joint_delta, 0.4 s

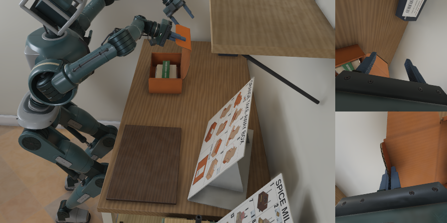R joints 120 -6 -106 84 -128 82 13, 565 100 242, 93 -7 -36, -36 4 -93, 3. L joints 119 64 -109 79 -59 54 -95, 603 361 213, 61 -43 -66, 71 -5 70, 75. Torso joints 256. Base. Camera 423 -1293 968, 4 77 -63, 100 -5 1

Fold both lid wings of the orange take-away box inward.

R397415296447217539720497 L502502500502499501502500 B500500500
